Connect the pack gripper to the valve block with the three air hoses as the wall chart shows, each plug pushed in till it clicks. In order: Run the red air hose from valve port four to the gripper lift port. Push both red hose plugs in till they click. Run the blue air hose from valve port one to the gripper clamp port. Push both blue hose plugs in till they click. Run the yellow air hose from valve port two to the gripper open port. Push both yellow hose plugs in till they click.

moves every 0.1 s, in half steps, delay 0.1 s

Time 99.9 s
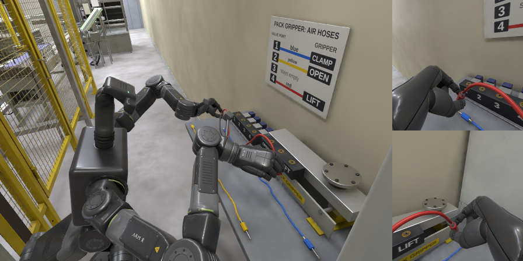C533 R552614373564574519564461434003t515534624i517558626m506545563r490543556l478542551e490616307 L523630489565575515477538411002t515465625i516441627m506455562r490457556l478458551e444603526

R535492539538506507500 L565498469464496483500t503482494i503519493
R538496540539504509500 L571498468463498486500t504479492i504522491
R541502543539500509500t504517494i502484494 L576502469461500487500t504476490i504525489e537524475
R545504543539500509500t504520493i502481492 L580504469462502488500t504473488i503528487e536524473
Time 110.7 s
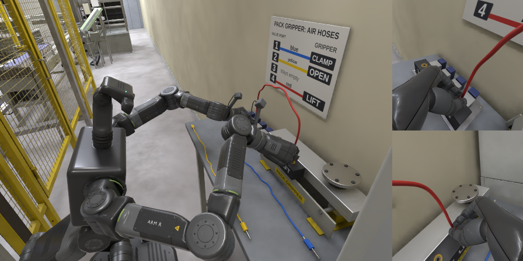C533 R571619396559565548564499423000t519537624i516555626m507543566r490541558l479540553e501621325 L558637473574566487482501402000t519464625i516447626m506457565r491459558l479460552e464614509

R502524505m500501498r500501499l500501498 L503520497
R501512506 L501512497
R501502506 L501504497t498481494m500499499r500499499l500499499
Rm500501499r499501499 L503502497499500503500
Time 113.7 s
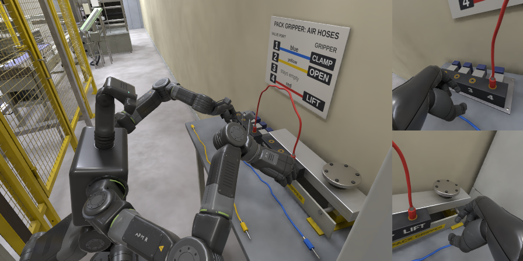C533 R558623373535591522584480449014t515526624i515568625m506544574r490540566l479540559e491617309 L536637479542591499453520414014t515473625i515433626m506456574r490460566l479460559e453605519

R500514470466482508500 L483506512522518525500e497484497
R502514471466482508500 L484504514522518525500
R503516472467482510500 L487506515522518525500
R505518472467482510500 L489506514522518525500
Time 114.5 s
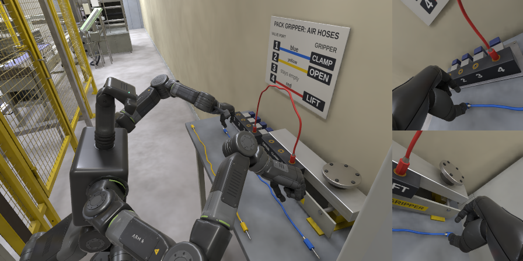C533 R559631359520597484596477485014t515526624i515568625m506544574r490540566l479540559e489617305 L530640486510596525425523438014t515473625i515433626m506456574r490460566l479460559e452600517

R515524476466482508500 L497506517522518525500e502488490
R515524476466482508500 L497508517522518525500
R517526475466480508500 L497508517524518524500
R517524475466480508500 L498508516524518524500
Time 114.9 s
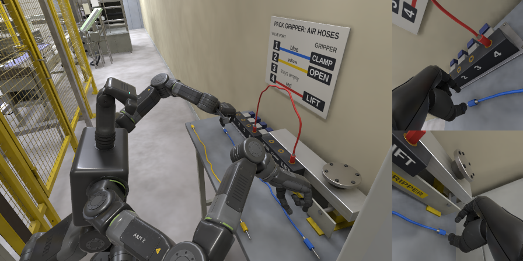C533 R562636353517592464599483502014t515526624i515568625m506544574r490540566l479540559e489618305 L529642490497592540414517453014t515473625i515433626m506456574r490460566l479460559e453598515

R517526475467482510500e501500502 L498508516522518525500
R517526475467482510500e502498504 L497508517522520525500
R516524477466482508500 L496508515522520525500
R514524478468482507500 L496510515521518523500
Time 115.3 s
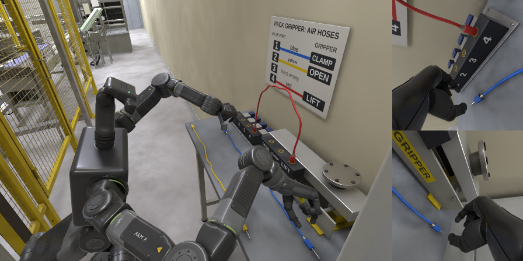C533 R566641347516582446598493518014t515526624i515568625m506544574r490540566l479540559e489618306 L529643493488582555406508467014t515473625i515433626m506456574r490460566l479460559e454597513

R509516485480488504500 L498506510515510515500
L498500505507504506500
hold
R496494502500500500500
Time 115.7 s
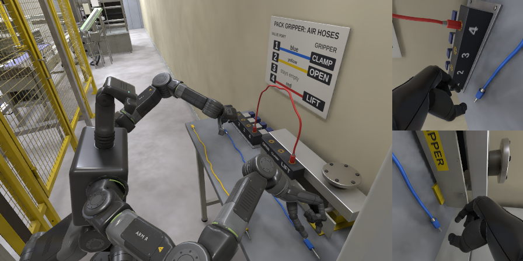C533 R569645343518574436596500527014t515526624i515568625m506544574r490540566l479540559e489618305 L529645496484574565403500476014t515473625i515433626m506456574r490460566l479460559e455597512

hold
hold
hold
hold
L498500501
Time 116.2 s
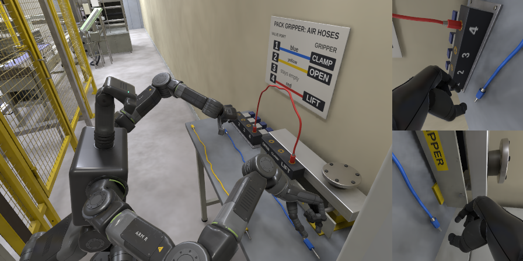C533 R569645343518574436596500527014t515526624i515568625m506544574r490540566l479540559e489618305 L529645496484574565403500476014t515473625i515433626m506456574r490460566l479460559e455597512

hold
hold
hold
R499526503 L496526502
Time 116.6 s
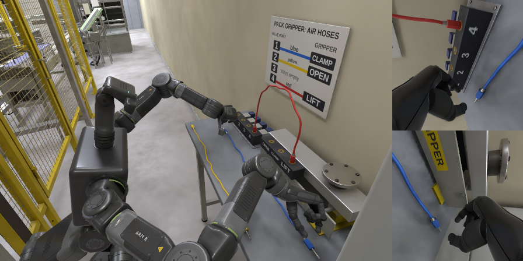C533 R569645343518574436596500527014t515526624i515568625m506544574r490540566l479540559e489618305 L529645496484574565403500476014t515473625i515433626m506456574r490460566l479460559e455597512

R500552504499502498500 L497552503498498501500
R502558504 L497558503
R501542502 L499542503
R496530502 L496530502
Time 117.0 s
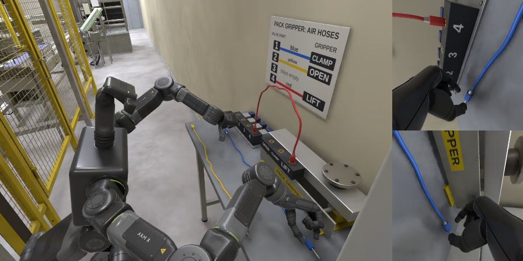C533 R569655343518574435597500526014t515526624i515568625m506544574r490540566l479540559e490622305 L529655496483574565403500475014t515473625i515433626m506456574r490460566l479460559e457602513

R496524500 L496524502
R496514502 L496516502
R498504501
Rt501501500 Lt501500500
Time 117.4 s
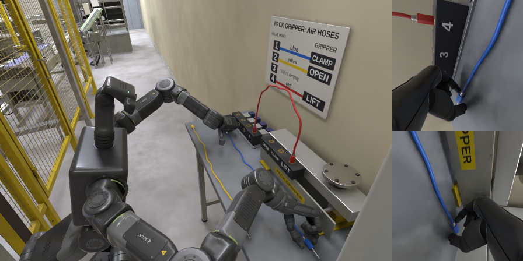C533 R569658343518574435597499526014t514526624i515568625m506544574r490540566l479540559e489623305 L529658496483574565403500475014t514473625i515433626m506456574r490460566l479460559e458604513

Rt501506499i500494499m500500499r500500499l500500499
Rt502512497i502489497m500500497r500500497l500500497
Rt502514496i502486496 Li500500499
Rt501509498i501491498m500500497r500500497 L498504501
Rt500500501i500499500m500500497r500500497l501501498
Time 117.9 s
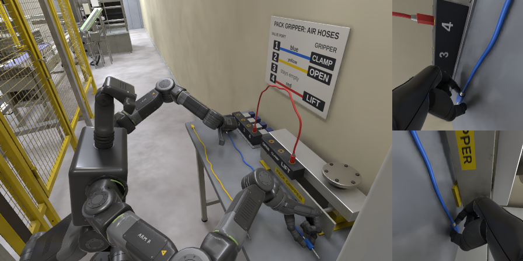C533 R569658343518574435597499526003t515535622i516561624m506544571r490540564l479540557e490623305 L529658496483574565403500475014t514473625i515433626m506456574r490460566l479460559e458604513

Rt500494502i499504502m500500497l501501498
Rr500501498l500500498 Lt503499500
Ri500505501m500500501r500501500l500499500 L499504503
Rt501497500m500500502r500501502l500499502
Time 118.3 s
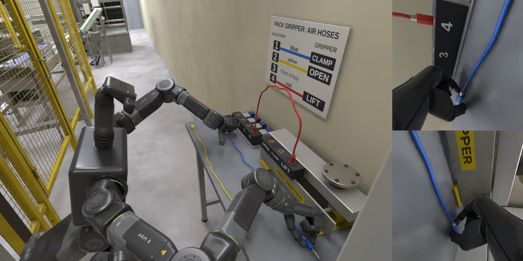C533 R569658343518574435597499526007t514531624i515562625m506544568r490540561l479540555e490623305 L529659496483574565403500475014t514473624i515433625m506456574r490460566l479460559e458604513

Rt501503500i500499500m500500503r500500503l500499503 Lt502496500i500501501
Rt501513497i501489497m500500501r500500501l500500501 Lt501494500i500503501
Rt503523493i503479493m500500499r500501498l500501499
Rt504528488i505473488m500500497r500500497l501501498 Lt501494500i501506500
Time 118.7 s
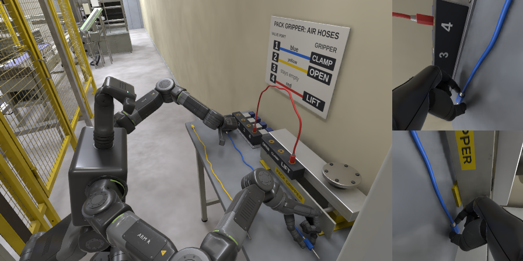C533 R569658343518574435597499526005t515533624i516562625m506544570r490540563l478539557e490623305 L529658496483574565403500475012t514472625i515434626m506456574r490460566l479460559e458604513

Rm500500497r500500497l501501498 Lt501495500i501507500
Ri505474488m500500497r500500497l501501498 Lt501495500i501507500
Rm500500497l500501498 L495506502t501494499i501509499
Rm500500497r500501497l500500498 Lt501495500i502510499e499494498
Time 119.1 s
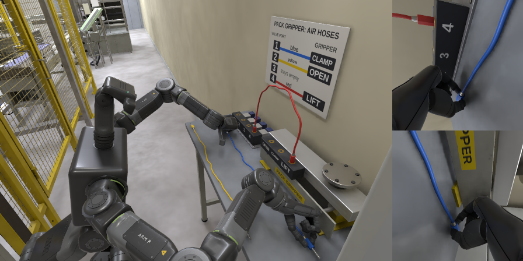C533 R569658343518574435597499526000t515537623i516560624m506544567r490541559l479541554e490623305 L529658496484574565403501475004t515465625i515437627m506456574r490460566l479460559e458604513

Rm500500497l500500498 Lt500498499i501508498
Lt501488496i503519494m500500499r500500498l500500499
Rm500501498r499501499l500501499 Lt503477490i506529487m500500497r500500497l500500497
Lt504470485i507536482l501500497
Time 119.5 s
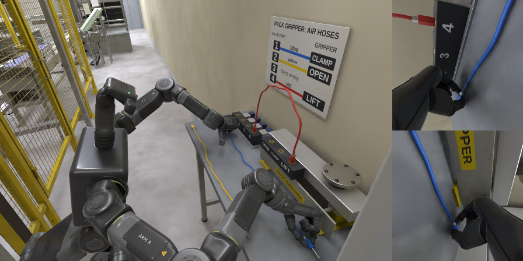C533 R569658343518574435597499526000t515537623i516560624m506544564r490542557l478541552e490624305 L529658496484574565403501475002t515464624i515438627m506456574r490460566l479460559e458603512

R496494502 L493502503498500501500t504471486m500500497r500500497
R493474505507500495500 L491480504497500493500m500500497r500500497l501499498
R491448510512500488500 L489456505495498485500m500500497l500500498
R490430513518502481500t502517494i503480492r500501499l500500499 L489438505493496475500t503474488i506531485m500500497r500500497l500500498
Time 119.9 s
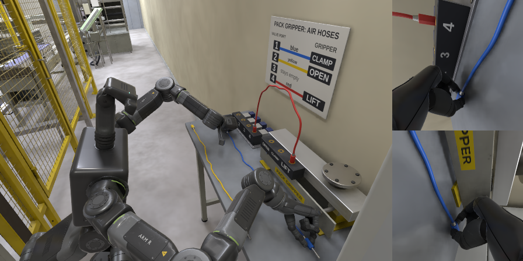C533 R569657344519575436597498526001t515537623i516560624m506545563r489542557l478542551e489624305 L529658496485575564403502475000t515462624i516440627m507456570r490460562l479460556e457603513

R489434514523504479500t501508497i502488496 L491440504492496471500t502482493i504524490m500500497r500500497l500500498
R490444513527506477500t501508498 L494454507490494467500t502487496i503519494m500500497l500499498
R493452514528508474500i502489496 L497464508490492463500i503518494m500500497r500499497l500499498
R495458513526510475500i502489497e492494492 L497472508490492463500t502485495m500500497l500499498
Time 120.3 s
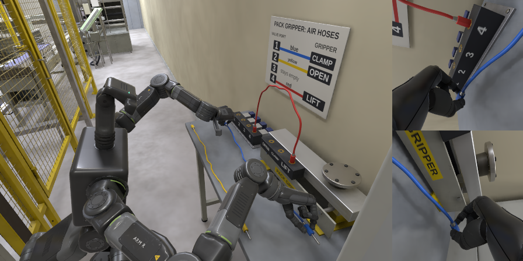C533 R568645347529580448595480522002t515535623i516560624m506545562r490543556l478542551e486622302 L528647497499580560406520472001t515464624i515440626m507456567r490460559l479460553e451600518

R495460513528510474500t502512496 L497474508490492463500t502483494m500500497
R495458513527508473500 L495474509490490463500i503516494m500499498r499499499l500499499e482498514
R493460514527508473500 L494476507490490463500e486502513
R491460515528510474500 L497474508488490464500e488504512
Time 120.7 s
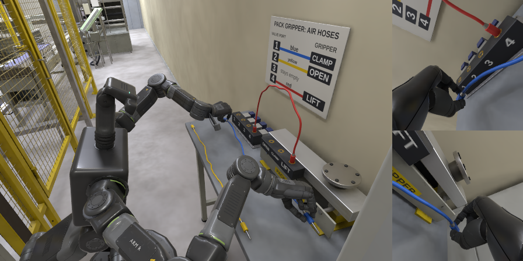C533 R568637350541582461591459510002t515535624i516560625m506545562r490543556l478542551e484621299 L528642498517583554416541464002t515465625i516441626m507455563r490459557l478459551e447600522

R492464517529510476500 L498480510487490466500r500498499
R493462523530510478500 L499478512487490466500
R492464526530512478500 L497482512487488466500
R492462532530512480500 L499480512485488465500
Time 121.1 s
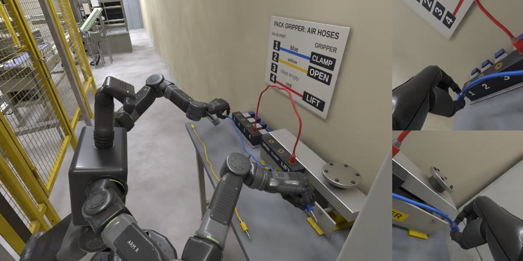C533 R567629353553581474582444494002t515535623i516560625m506545562r490543556l478542551e484621299 L529637499534581548431556454002t515465624i516440626m507455563r490458556l478458551e444602525

R491462535531512482500 L499480513483488466500
R490462542532514484500 L501482517480488470500
R488464547533514485500 L502484519479486472500
R488466556535514489500 L501486522476486471500e493512510
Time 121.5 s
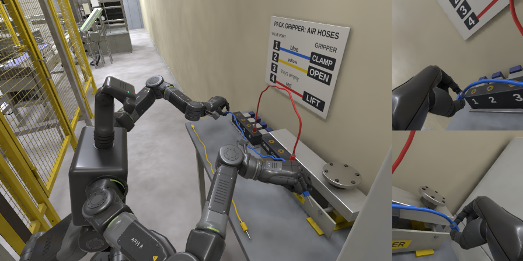C533 R566622361562577487573437474002t514535623i516560625m506545562r490543556l478542551e487621303 L530633502548577542450563441002t515465624i516440626m507455563r490457556l478458551e443605527

R487468560536514493500 L501488522475486474500
R486470567537514495500e534476557 L504488524472486475500
R487470569537512495500e526458559 L507488525470488476500
R487476574536510497500e521454558 L507492530469490479500
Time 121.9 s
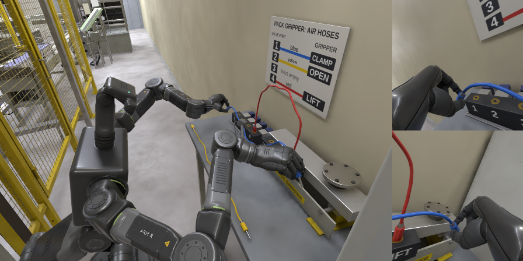C533 R564616374567575500565442451002t514535623i516560625m506545562r490543556l478542551e495618313 L531630506558574534468559426002t515465624i516440626m507455563r490457556l478458551e441608529

R485482581538508501500e519452562 L507494532468492481500
R487492584537506505500e513450560 L513498534467494484500
R488498586535502509500e508448558 L515500533466498487500
R488502586535500509500e505452557 L515500533467500489500t504483494
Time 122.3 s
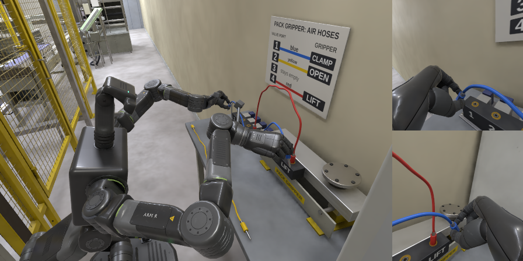C533 R562612390567572515561457434002t514535623i516560625m506545562r490543556l478542551e498608325 L534630512566572520480543412002t514465624i516440626m507455563r490457556l478458551e438611532

R490502581532500508500t503515495i502485494e508472553 L512500532469502490500
R492498552520500506500t504518494i503482493e507490536 L507496521480502494500
R496502519t504521492i503479491e506504515
Rt504519493i503481493
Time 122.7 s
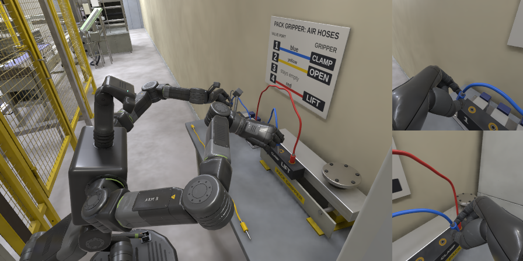C533 R561613407564571529563474426002t515535623i516559625m506545562r490543556l478542551e500602335 L537630518570571505481525405002t515464624i516440626m507455563r490457556l478458551e434614535

Rt502511496i501488496
hold
hold
hold
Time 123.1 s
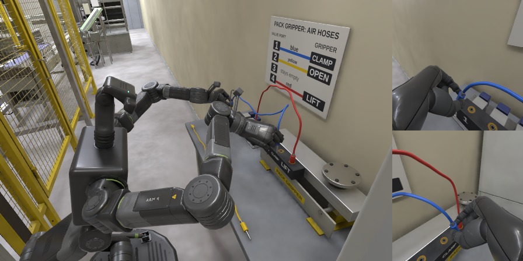C533 R561613407563571530563475426002t515535624i516560625m506545562r490543556l478542551e500602335 L537630517571571505481525405002t515464624i516440626m507455563r490457556l478458551e434614535

R501498497 L498498496
hold
R498498496502500499500
hold
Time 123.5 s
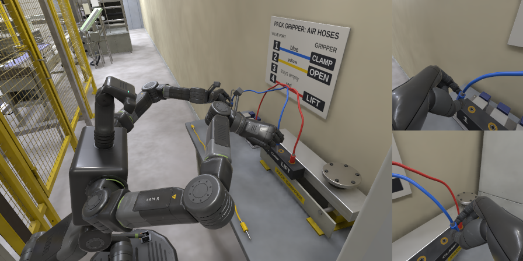C533 R561613407563572530563475426002t516535623i516560625m506545562r490543556l478542551e500602335 L537630517570571505481525405002t515464624i516440626m507455563r490457556l478458551e434614535

hold
hold
hold
hold
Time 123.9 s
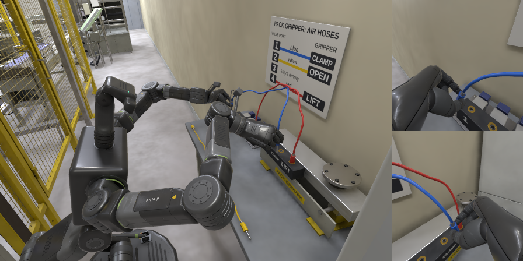C533 R561613407564571530563475426002t516535623i516560625m506545562r490543556l478542551e500602335 L537630517570571505481525405002t515464624i516440626m507455563r490457556l478458551e434614535

hold
R500500500 L501498497497500499500
R509502505509500500500 L510500498488500499500
R516506511519500503500 L522502499479500496500
R521508513525500502500 L526502499472500495500
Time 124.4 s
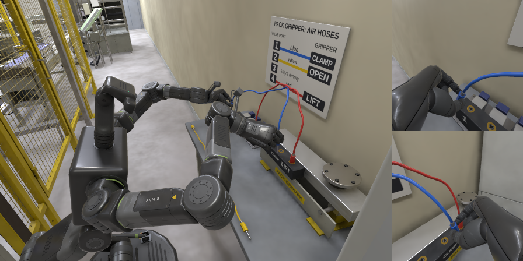C533 R562613407563571532563477426002t516535623i516560625m506545562r490543556l478542551e500602335 L538630517571571502481522404002t515464624i516440626m507455563r490457556l478458551e435614535

R522510514525500502500 L528504499469500494500
R521510513525500502500 L525506498472500495500
R516510512522498501500 L523508497474500496500
R510506507515500500500 L514506496483500497500
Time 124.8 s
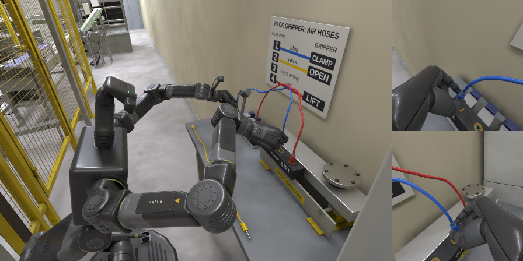C533 R566616411562565543563491423002t516535623i516560625m506545562r490543556l478542551e502606336 L544632516573568488482503402002t515464624i516440626m507455563r490457556l478458551e437617535

R503502501506500499500
hold
hold
hold
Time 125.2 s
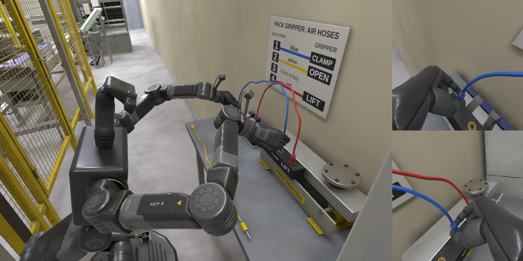C533 R568617412562562548563496423002t516535623i516560625m506545562r490543556l478542551e502608335 L546633516574565483482495402002t516464624i516440626m507455563r490457556l478458551e437618534

Rt500512497i502488496
hold
hold
L497496499
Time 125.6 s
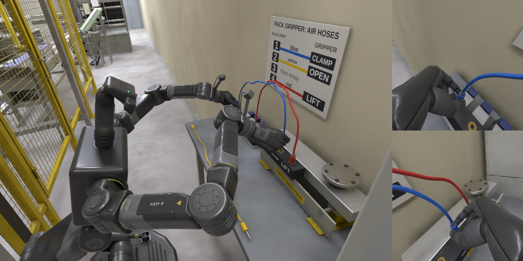C533 R568617412562562547563496423002t515535624i516560625m506545562r490543556l478542551e502608335 L546633516574566483482496402002t516464624i516440626m507455563r490457556l478458551e437618534

hold
hold
hold
hold
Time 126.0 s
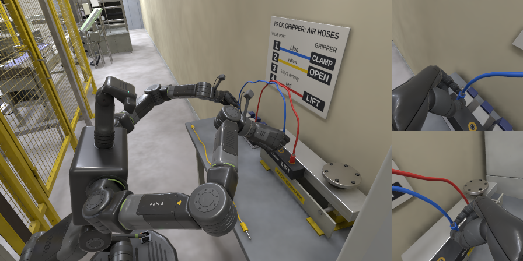C533 R568617412562562547563496423002t514535624i516560625m506545562r490543556l478542551e502608335 L546633516574566483482496402002t516464624i516440626m507455563r490457556l478458551e437618534

hold
hold
hold
R499498498505500507500 L499500498503500501500
R498500496509500511500 L499504498503500503500
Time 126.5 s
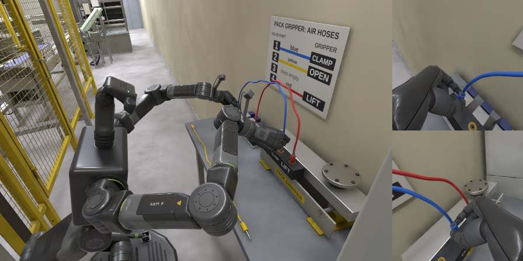C533 R568617412562562547563496423002t514535624i516560625m506545562r490543556l478542551e502608335 L546633516574566483482496402002t516464624i516440626m507455563r490457556l478458551e437618534

R498504496 L499506498
R498508496503500503500 L499508498
R497512499 L499510498
R497514499 L497514499
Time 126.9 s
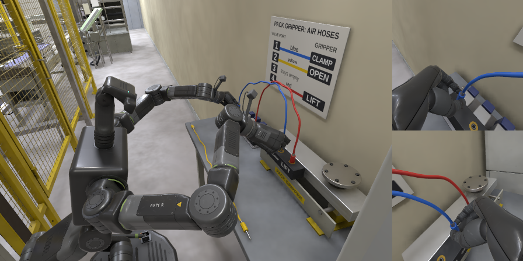C533 R568618412559563550563502423002t514535624i516560625m506545562r490543556l478542551e502609335 L546634516573567484482497402002t516464624i516440626m507455563r490457556l478458551e438618534

R499514498 L497514499
R499514498 L497514499
R498514496 L499514498e502500499
R499516498t502513495i502486495 L499516498t503481494i502517494
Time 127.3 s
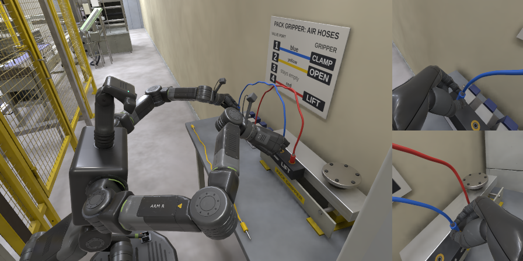C533 R568621412559563551563502423002t515535624i516560625m506545562r490543556l478542551e502610334 L546637516573566484482497402002t516464624i516440626m507455563r490457556l478458551e438620535

Rt502516494i503483494 Lt503479492i503520492
Rt501519492i503481492 Lt502476490i503523490
R500510500t501522491i504478490 Lt503473488i504526489
Rt502525490i505475489 L499500498t502470486i501529486
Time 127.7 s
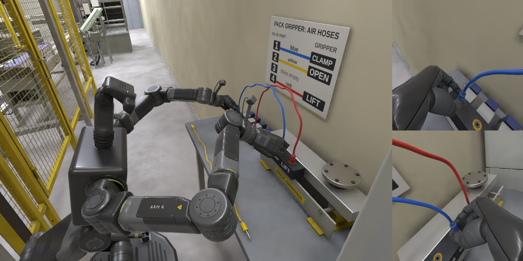C533 R568623412559563550563502423002t516535624i516559625m506545562r490543556l478542551e503612334 L546639516573567484482497402002t518464625i520441626m507455563r490457556l478458551e437620535

Rt502528488i505473487 Lt502467484i499532483
Lt504468485i504532484
Lt505469485
Li506531485
